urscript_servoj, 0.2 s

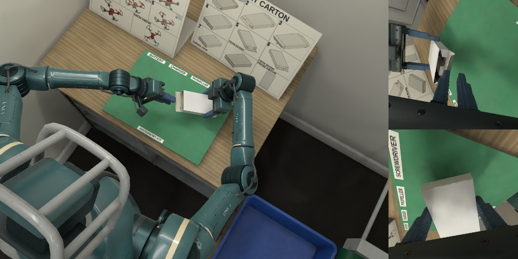R joints 54 16 -44 54 -106 93 89, 544 -99 78, -21 47 -86, -91 -42 -1, 73. L joints 68 38 -89 102 -109 38 -91, 491 16 124, 29 -63 -72, -30 66 -69, 14. Torso joints 445. Base. Camera 106 -243 1242, 27 12 -95, 41 -91 1
servoj([0.9504, 0.2740, -0.7735, 0.9371, -1.8462, 1.6243, 1.5600]) # right
rq_move(85) # right
servoj([1.1935, 0.6708, -1.5563, 1.7791, -1.9034, 0.6566, -1.5839]) # left
rq_move(222) # left
set_torso([0.445])
set_base([0.000, 0.000, 0.0000])

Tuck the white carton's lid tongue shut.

servoj([0.9484, 0.2753, -0.7726, 0.9401, -1.8467, 1.6229, 1.5645]) # right
rq_move(91) # right
servoj([1.1987, 0.6460, -1.5529, 1.7616, -1.9048, 0.6656, -1.5751]) # left
set_base([0.000, 0.000, 0.0001])
